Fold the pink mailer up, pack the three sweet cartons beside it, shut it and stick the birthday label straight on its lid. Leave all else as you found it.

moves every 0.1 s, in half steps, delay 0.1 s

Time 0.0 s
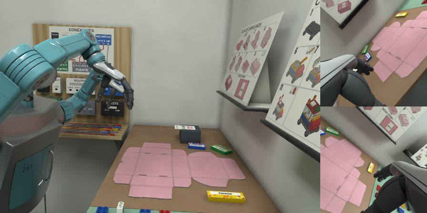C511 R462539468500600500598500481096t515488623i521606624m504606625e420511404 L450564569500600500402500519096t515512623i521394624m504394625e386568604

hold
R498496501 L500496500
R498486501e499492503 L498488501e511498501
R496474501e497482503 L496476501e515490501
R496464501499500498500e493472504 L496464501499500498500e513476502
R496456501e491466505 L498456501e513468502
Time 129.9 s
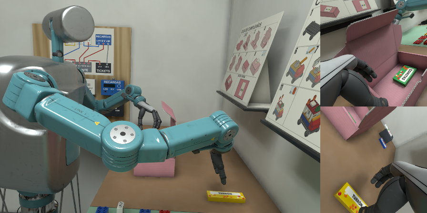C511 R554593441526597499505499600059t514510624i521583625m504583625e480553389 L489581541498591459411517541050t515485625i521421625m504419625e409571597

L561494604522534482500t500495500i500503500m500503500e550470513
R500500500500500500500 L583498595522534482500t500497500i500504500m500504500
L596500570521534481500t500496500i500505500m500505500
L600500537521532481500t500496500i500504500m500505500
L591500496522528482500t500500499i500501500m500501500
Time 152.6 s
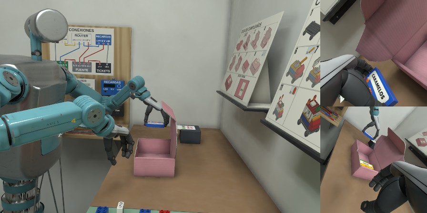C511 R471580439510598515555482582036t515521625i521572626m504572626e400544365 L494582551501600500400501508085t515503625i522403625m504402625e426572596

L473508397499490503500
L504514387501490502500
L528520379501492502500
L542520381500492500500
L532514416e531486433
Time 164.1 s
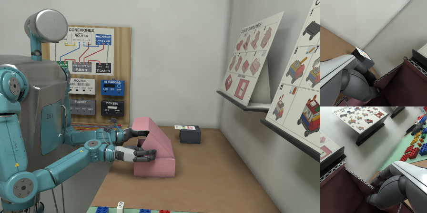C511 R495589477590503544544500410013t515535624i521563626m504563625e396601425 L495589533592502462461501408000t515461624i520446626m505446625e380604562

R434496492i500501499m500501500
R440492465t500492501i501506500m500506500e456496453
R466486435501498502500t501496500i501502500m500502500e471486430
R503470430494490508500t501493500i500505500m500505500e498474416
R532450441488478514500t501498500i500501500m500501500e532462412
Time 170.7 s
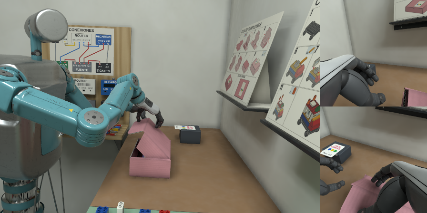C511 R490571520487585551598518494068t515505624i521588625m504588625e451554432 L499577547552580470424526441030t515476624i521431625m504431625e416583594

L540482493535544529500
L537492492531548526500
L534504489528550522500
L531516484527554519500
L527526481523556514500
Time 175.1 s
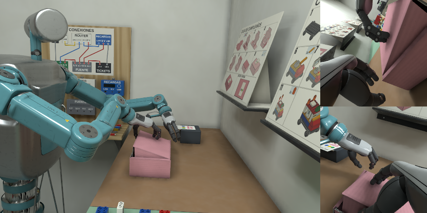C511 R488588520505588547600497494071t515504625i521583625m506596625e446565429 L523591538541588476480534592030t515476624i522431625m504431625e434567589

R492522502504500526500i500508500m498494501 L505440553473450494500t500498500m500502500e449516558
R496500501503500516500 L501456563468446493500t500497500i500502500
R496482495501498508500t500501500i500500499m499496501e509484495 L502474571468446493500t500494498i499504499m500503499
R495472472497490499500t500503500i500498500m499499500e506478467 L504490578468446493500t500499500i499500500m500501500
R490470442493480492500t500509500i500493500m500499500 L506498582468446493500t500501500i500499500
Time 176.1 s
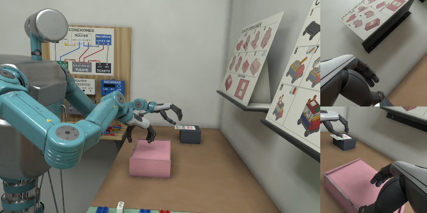C511 R481583491496593536596494528052t516515624i521579625m504584625e439557398 L526581576569571487431570515020t515469624i521435625m504435625e408585596

R478492394486462483500t500501500i500498500m500499500 Lt500502501i500500501
R478492394486462482500t500512498i500491499m500496499 L500504500500498500500m500499501
R480494393486462482500t500503500i500495500m500496500 L500502500
R480494393486462483500t500502500m500495500
R480492393486462483500t500501501i500498501m500496501
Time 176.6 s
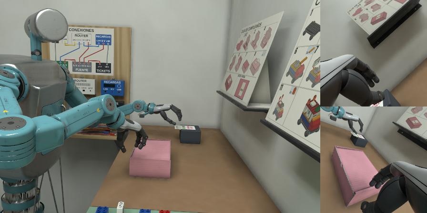C511 R476582462502597522578484561043t515519624i521575625m504579625e418545374 L526582577570571488430571512022t515471625i521435626m504435625e408586595

R478492394488462483500m500495500
R479494397488464483500t500503500i500497500m500495500
R486496423490472489500m500495500
R493498454494482494500t500504499i500496499m500499499
R498500480497492497500t500501500i500499500m500498500
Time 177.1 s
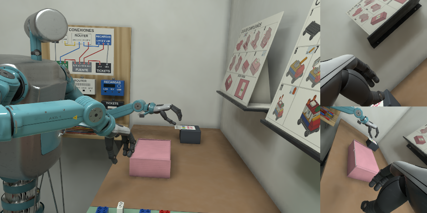C511 R472580439510598515556482581035t515523624i521571625m504573625e401536364 L526582577570571488430571512022t515471625i521435626m504435626e408586595

hold
R499502498498500501500i500502500
R500502500t500499500i500501500
hold
B500500501
B501496511
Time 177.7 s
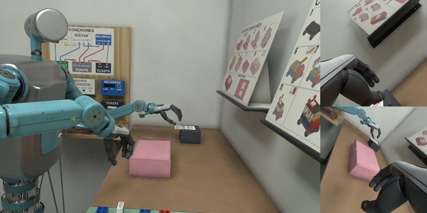C511 R471580438510598514555483581034t515522624i521571625m504572625e401536364 L526582577570571488430571512022t515471625i521435626m504435626e408586595

B503489528
B505484542
B505483544
B503486535
B501493518
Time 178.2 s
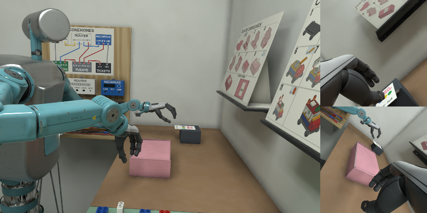C511 R480580446508598515545483588035t515522624i521571625m504572625e420536364 L517582591571571497429571503022t515471625i521435626m504435626e397586593

hold
hold
hold
hold
hold
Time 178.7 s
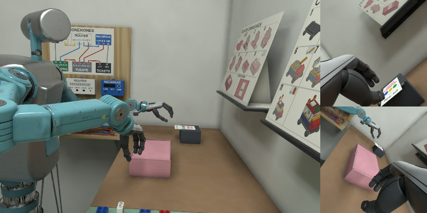C511 R481580447508598516543483588035t515522624i521571625m504572625e421536364 L516582592571571498429571502022t515471625i521435626m504435626e396586593

hold
L516534499500502485500t500499500i500501500m500501500
L535570497500502473500
L537574503500500473500
L531540505499498484500
L527516504
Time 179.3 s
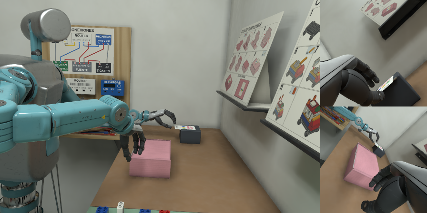C511 R481580447508598516543483588035t515522624i521571625m504572625e421536364 L523594593581559497441581502020t515471625i521436626m504435625e399583596

L527504500499500498500
L521502501t500494500i500506500m500505500
L511500501
Lt500494500i500507500m500506500
Lt500494500i500507500m500506500
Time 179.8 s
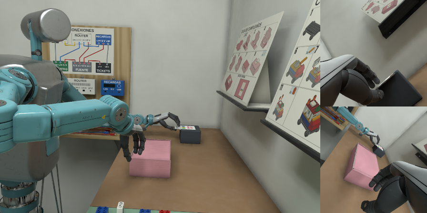C511 R481580447508598516543483588035t515522624i521571625m504572625e421536364 L528594593582557497443582502011t515466625i521441626m504440626e403580597

Lt500495500i500507500m500506500
Lt500495499i500507499m500506499
Lt500498499i500504498m500501499
Lt501492497i500507497m500502498
Lt501485495i499511496m500504498
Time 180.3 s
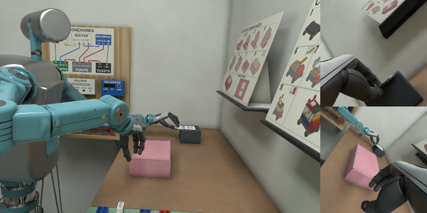C511 R481580447508598516543483588035t515522624i521571625m504572625e421536364 L528594593582557497443582502003t515463625i521445626m504445626e403580597

Lt502481493i499515494m500507497
hold
Lt502486494i498516493
Le500494506
Lm501507497
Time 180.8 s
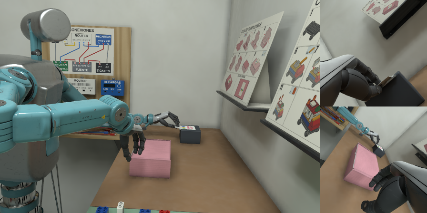C511 R481580447508598516543483588035t515522624i521571625m504572625e421536364 L528593593583556497444583502000t515458623i521446626m503445625e404579597

Le502488514
Le504482518
Le504480518
Le504476520
Le507472521
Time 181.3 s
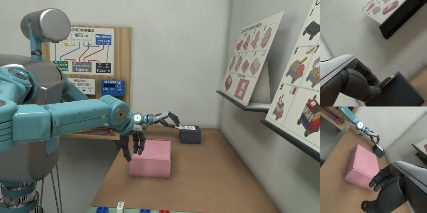C511 R481580447508598516543483588035t515522624i521571625m504572625e421536364 L528593593583556497444583502000t515458623i520446626m504446625e404575601

R508500506498498501500 L500506500e507472521
R548504537492484501500 L498496501500500500500e503480516
R588508570485468500500 L498484501501500496500
R607508590484462501500 L496466501500500487500
R605508590484462501500 L492448501500500479500
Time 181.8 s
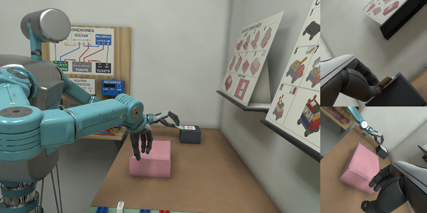C511 R494582457505599510529489595035t515522624i521571625m504571625e442544380 L528591592584554497446584502000t515458623i520447625m504447625e405570605

R593506579485466499500 L486434494498500475500
R578506565487472498500 L483432480498502475500
R546504538491484499500 L471442444499502484500e478514503
Re514488523 L460456408499500492500e475526493
L454472383e481528487
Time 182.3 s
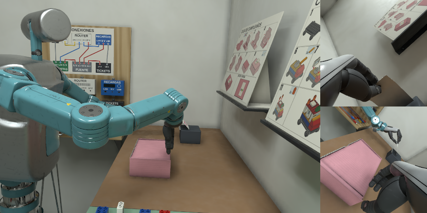C511 R512583473502600500505500600035t515522624i521571625m504571625e459544404 L523575584592538496462592501000t515458623i520448625m504447625e400573606

R501500497499500498500 L451482375
L453494372502502499500
L452500371
L449502369
L450500371
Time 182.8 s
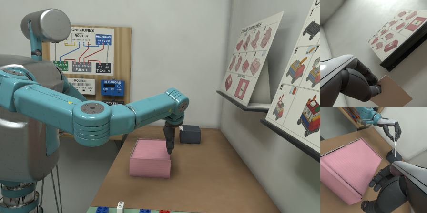C511 R513583473503600500505500600035t515522624i521571625m504571625e459543404 L510572550593537496463593502000t515458623i520448625m504447625e400581598

R500500500 L452500371
L452502371
L452506371500502500500
L451510375
L459512391
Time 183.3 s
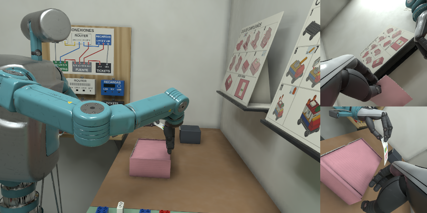C511 R513583473503600500505500600035t515522624i521571625m504571625e459543404 L496573515593537496463593502000t515458623i520448625m504447625e403592576

L468512414
L482508451
L493504483
hold
hold
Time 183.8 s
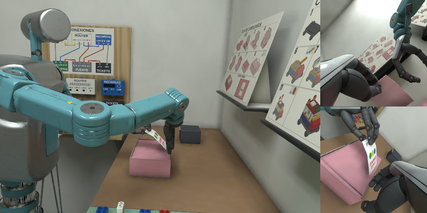C511 R513583473503600500505500600035t515522624i521571625m504571625e459543404 L491575500593537496463593502000t515458623i520448625m504447625e403595566

R499500511 L503518497499498503500
R500500525 L502536493497496503500e497502490
R499502557 L494540494498498507500
R499504587 L485534499500500513500
R495504601 L482534502501500516500t502487495i500513495m500505497
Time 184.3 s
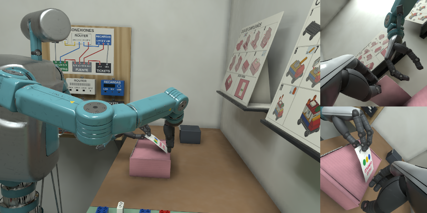C511 R512583481503600500505500600035t515522624i521571625m504571625e462544412 L490581499591541497459591500000t515458623i520448625m504447625e401596565

R492506593 L484534503502500518500
R479520564 L492520501500500513500
R467530536
R471532514
R484528503 L500500500
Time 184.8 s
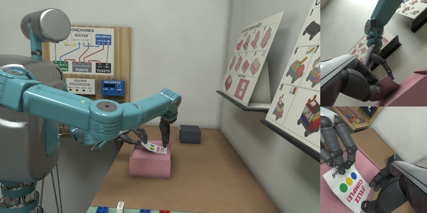C511 R507588499503600499505501600035t515522624i521571625m504571625e463547420 L487587499586550497450586500000t515458623i522449626m504447624e399597565

R494526500e498508492
R499522498e499504496 Lt501490496i499509496m501504498
R499514498 Lt500496499i499503499m500501499
L500498500t500501500i500499500m500499500
Lt500501500i500499500m499498500
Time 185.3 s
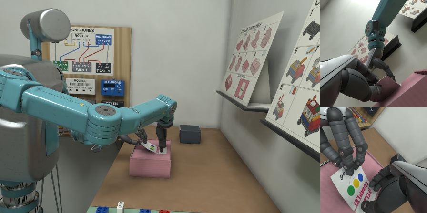C511 R506592499504600500505500600034t515522624i521571625m504571625e463548419 L487587499586550497450587500000t515459624i522448626m504447624e399597565

Lt500502500i500498500m500498500
Lm500498500
hold
Lt500501500
Lt500502500i500498500m500498500
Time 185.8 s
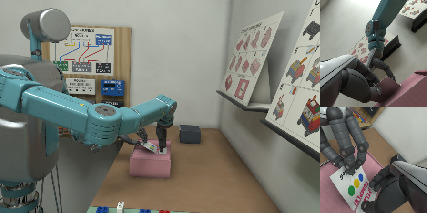C511 R506592499504600500505500600034t515522624i521571625m504571625e463548419 L487587499586550497450587500001t515461624i521446626m504444624e399597565

Rt500501501i500501501 Lt500505500i500494500m500497501
Lt500507500m500497501
Lt500507500m500497501
Ri500502500 Lt500506500i500497500m500497500
L500498500t500506500i500497500m500496500
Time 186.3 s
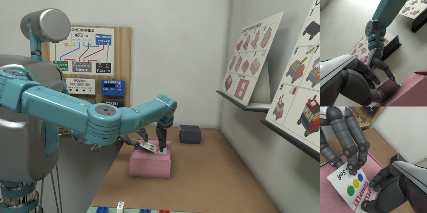C511 R506592499504600500505500600034t515523625i521571626m504571625e463548419 L487587499586550497450587500014t515469624i522440626m504441625e399597565

L498496501t500505500i500496500m500496500
L484494501t500505500i500496500m500496500
L466492505t500504500i500496500m500496500
Rt498499499 L452488513t500504500i500497500
Rt495498499 L448484529t499504499i500497500m500497500
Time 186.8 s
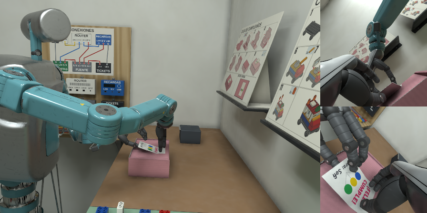C511 R505592500503600500505500600033t519524625i521572625m504571625e463548419 L483586500587550497450587500027t516477625i522435626m504435625e395598567

Rt494498499 L465484562500500500500i500497500m500497500
R503512497t495498500i499500500 L489488590t499500500i500496500m500496500
R503502497 L507492594i500496500m500496500
R497492497t497498500 L516494587t500500501i500495500m500495500
R464488499t499499500 L521494579t500501500i500496500m500496500
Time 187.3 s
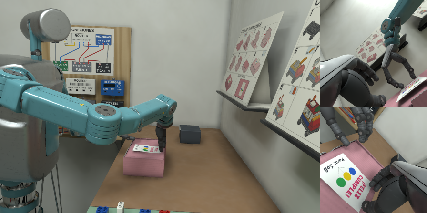C511 R506592499503600500505500600035t513522624i521572625m504571625e463548419 L478583519587550497450587500035t515479624i522430626m504429625e389593587

R434490503t502500500i500499500 L525494576e497460562
R448504502 L524496574t500504500i500496500m500496500
R482512502 L526498574t500502500i500498500m500498500
R498518501 L526498574t500506500i500494500m500494500
R500518500 L526496574t500502500i499498500m500498500
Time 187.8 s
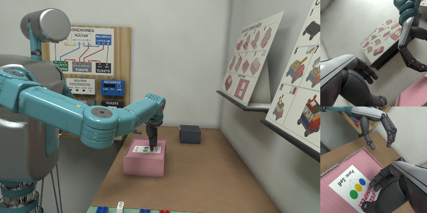C511 R496592500504600500505500600035t515522624i521571625m504571625e461549414 L484581540587550497450587500043t515482624i522424626m504424625e386583602

R500514500i501500500 L525496572t500506500i499494500m500494500
R500512500 L525498572t500502500i500499500m500499500
R499502498i501501500 L522500560t500506500i500495500m501495500
R493490498t501503500i500499500m500499500 L517498545
R463488502t501506499i500496499m500498499 L508498525
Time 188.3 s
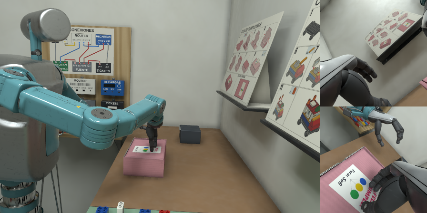C511 R496592500503600499505500600035t515522624i521571625m504571625e461549413 L491581558587550497450587500055t515488624i521418626m504418625e384574611

R434492503t500500501i500501500m500501500 Lm500498500
R448504500m500501500 L500500500
R482510502t500497501i500503501
R499516503t500499500
R500518500
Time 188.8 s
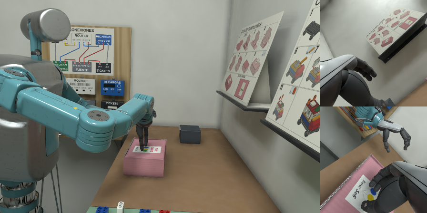C511 R486592500504600500505500600034t515522625i521572625m504571625e460550410 L491580560587550497450587500060t515491624i521416626m504416625e383573611

R499514498
R499510498t500498500i500503500m500503500
R500488494t501497500e502488493
R500466485t501496500i500504500e503476484
R500456460t500495500i500504500m500504500
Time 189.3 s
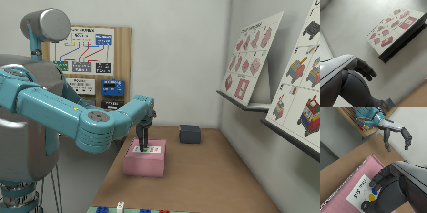C511 R486590499503600499505500600039t515520624i521574625m504574625e460548409 L491580560587550497450587500060t515491624i521416626m504416625e384574611

R497466432t500498500i500502500m500502500
R496476411t500495500i500504500m500505500 L500500500
R496482403t500498500i500502500m500502500
R498482402t500494500i500506500m500506500
R498482402t500498500i500502500m500502500
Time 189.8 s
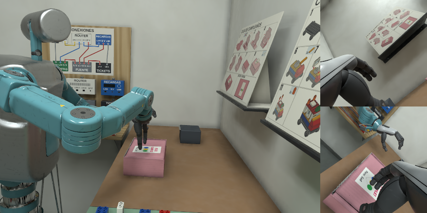C511 R485583479504600500505500600049t515515624i521578625m504578625e451544390 L491580560587550497450587500060t515491624i521416626m504416625e383574611

R495482401t500494500i500506500m500506500
R496484403t500498500i500502500m500502500e446476437
R497486413t500494500i500506500m500506500
R498488429
R499494458
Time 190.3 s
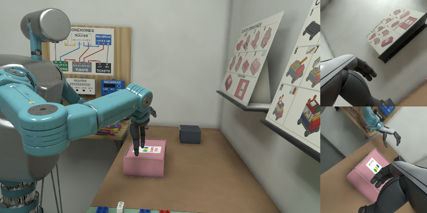C511 R484578453504600500505500600061t515509625i521585625m504585625e438539375 L491580560587550497450587500060t515491624i521416626m504416625e383573611

hold
R500500500
hold
R500502506t500502500i500497500m500497500
R497506535t500505500m500498500
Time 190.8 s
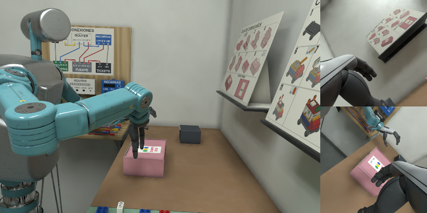C511 R484577450503600500505500600066t515507624i521587625m504587625e437539374 L491580560587550497450587500060t515491624i521416626m504416625e383573611

R496510566t500502500i500498500
R495510583t500502500i500499500
R494510586t501509500i500493500m500496500
R493512582502502499500t500501500i500498500m500498500e541510548
R495512582t500504500i500495500m500495500e539508550
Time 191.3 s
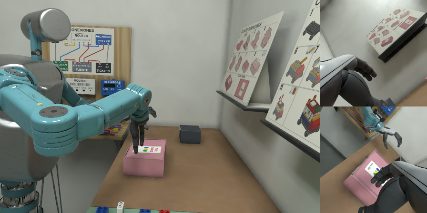C511 R483580469503600499505500600054t515513625i521581625m504584625e448543386 L491580560587550497450587500060t515491624i521416626m504416625e383573611

R495512582t500503500i500495500m500495500
R493512584t500504500
R493512584t500504500i500495500m500495500
R495514582500502500500t500504500i500495500m500495500
R496520571t500504500m500495500
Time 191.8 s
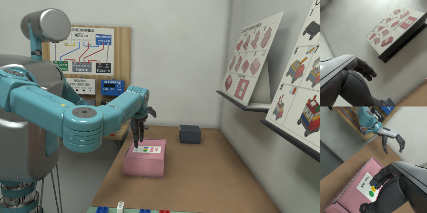C511 R481583491503600500506500600044t515517625i521575625m504577625e458546403 L491580560587550497450587500060t515491624i521416626m504416625e383573611

R496526558t500504500i500497500m500495500
R497538535t500506499i500495499m500498500
R497546511t500501500i500499500m500499500
R500536500t500505499i500497500m500498500
Rt499497500i500504500m500501500
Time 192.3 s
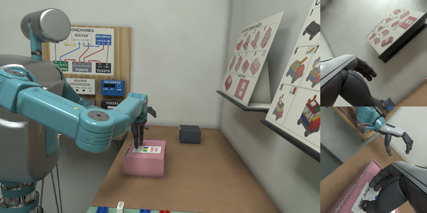C511 R480592502503600500507500600033t516523624i521570625m504572625e459551409 L491580560587550497450587500060t515491624i521416626m504416625e383573611

R501492497t499497500i500504500e503488497
R500472494t499495500i500506500m500503500
R500458473t500495500i500505500m500504500
R495460447t500497500i500503500m500503500
R496470422t500496500i500504500m500505500
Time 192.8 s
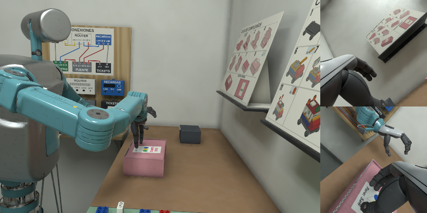C511 R480586498503600500507500600042t515518624i521576625m504575625e458547404 L491580560587550497450587500060t515491624i521416626m504416625e383573611

R493478408500500500500i500502500m500503500
R493484401t500494500i500505500m500505500
R493484401t500498500i500502500m500502500
R493484401t500494500i500506500m500506500
R493484401t500498500i500502500m500502500
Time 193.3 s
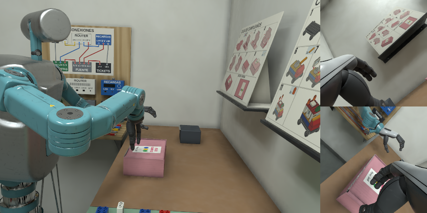C511 R479581472504600500507499600052t515513624i521580625m504580625e446543383 L491580560587550497450587500060t515491624i521416626m504416625e383573611

R493484401t500493500i500506500m500506500e439470436
R494484409
R497490444i500504500m500504500
R500498479
R501500497
